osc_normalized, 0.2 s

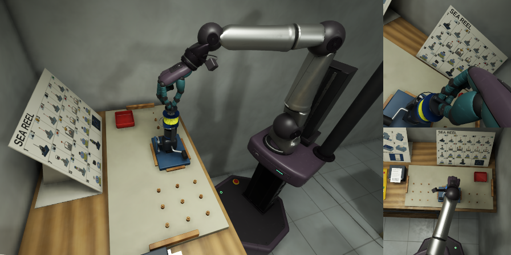R 493 -233 1113, 1 0 -100, 93 -38 1, 3, tips 15 36 124, 24 54 126, 6 55 125, -10 43 56, -22 42 51. Base. Camera 809 232 1484, -52 -57 -64, -79 61 9

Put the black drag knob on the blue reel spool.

[-0.001, -0.003, -0.015, 0.025, -0.015, -0.001, 1.00, 0.000, 0.000, 0.000, 0.000, 0.000, 0.000, 0.000, 0.000, 0.000, 0.000, 0.000, 0.000, 0.000, 0.000, 0.000, 0.000, 0.000, 0.000]
